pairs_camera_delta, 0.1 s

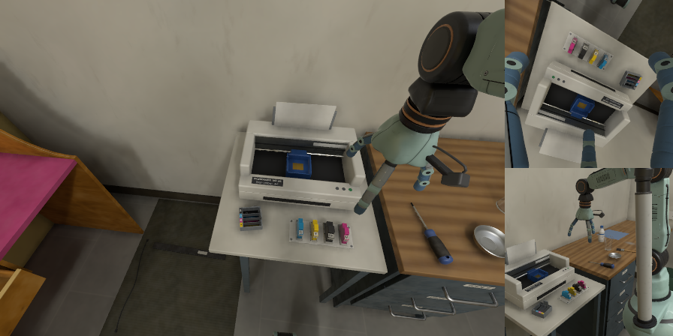R 247 24 457, 0 63 78, -99 -12 10, 142, tips 0 -81 147, 70 40 147, -70 40 147. Base. Camera 751, 0 -63 -78

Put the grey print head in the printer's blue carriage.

position x=-13 y=-8 z=+8 rotation rx=+0.0 ry=+6.0 rz=+7.4 grip=-19 thumb thumb_x=+0 thumb_y=+11 thumb_z=+0 index index_x=-10 index_y=-6 index_z=+0 middle middle_x=+10 middle_y=-6 middle_z=+0 | base forward=+0 left=+0 turn_left=+0.0
